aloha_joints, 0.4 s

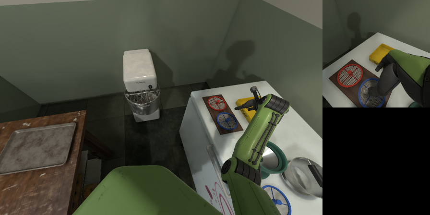R joints 36 -5 78 -78 37, 679 -77 185, 6 44 -90, 89 -43 -14, 32, tips 15 14 124, 15 79 126, 6 43 74, -10 40 66. Torso joints 856. Base. Camera 109 44 735, 45 34 -83, 60 -80 0
[0.636, -0.092, 1.360, -1.361, 0.649, 0.33, 0.015, 0.014, 0.124, 0.015, 0.079, 0.126, 0.006, 0.043, 0.074, -0.010, 0.040, 0.066, 0.856, 0.000, 0.000, 0.000]

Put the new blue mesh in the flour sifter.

[0.597, -0.087, 1.182, -1.146, 0.653, 0.33, 0.016, 0.015, 0.124, 0.016, 0.080, 0.126, 0.006, 0.043, 0.074, -0.010, 0.040, 0.065, 0.856, 0.000, 0.000, 0.000]
